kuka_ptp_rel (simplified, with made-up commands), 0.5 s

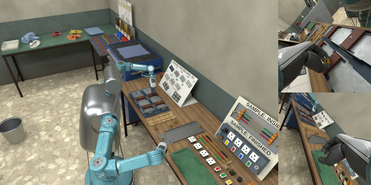R joints 100 106 -74 105 137 -72 -58, 392 -436 192, 15 21 -97, 55 79 26, 22, tips 15 29 124, 22 65 125, 4 65 125. L joints 113 70 -108 84 131 -73 -80, 500 377 65, 0 0 -100, -10 100 0, 17, tips 15 -31 124, 25 -63 125, 6 -63 125. Torso joints 205. Base. Camera 173 -1203 1198, 10 81 -57, 99 -15 -4

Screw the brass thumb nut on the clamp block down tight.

R: PTP_REL {A1 0.16, A2 0.07, A3 0.39, A4 0.12, A5 -0.01, A6 -0.25, A7 0.35}
R: GRIP(22.1)
L: PTP_REL {A1 -1.24, A2 -19.93, A3 -2.88, A4 -19.33, A5 -4.20, A6 -30.99, A7 -50.22}
L: GRIP(2.4)
SET_torso({t1 -1.9})
